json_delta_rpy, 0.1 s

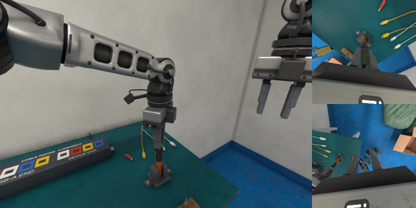R 417 -276 266, 0 0 -100, -57 -82 0, 34. L 463 -9 145, 0 0 -100, 93 -38 0, 20. Base. Camera 133 0 386, 94 0 -34, 0 -100 0

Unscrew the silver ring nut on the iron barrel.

{"left": {"position": {"x": -0.5, "y": -0.1, "z": 0.0}, "rotation": {"roll": 0.2, "pitch": 0.0, "yaw": 11.3}, "grip": 0.00}}
